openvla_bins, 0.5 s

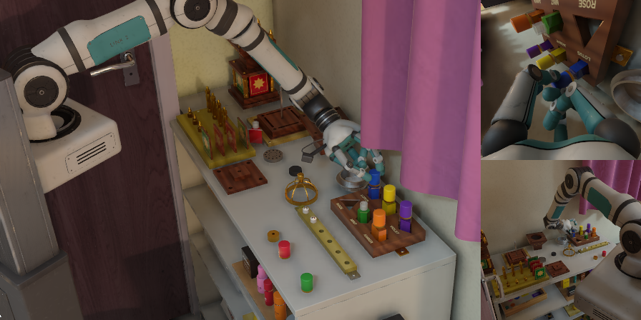R 303 34 1768, 57 77 -28, 66 -22 72, 20, tips 0 -15 145, -22 7 87, -9 -14 111, -13 18 150, -39 -13 146. Base. Camera 1115, -8 -83 -55

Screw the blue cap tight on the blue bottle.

129 127 129 134 171 157 8 128 128 128 128 128 128 128 128 128 128 128 128 128 128 128 128 128 128
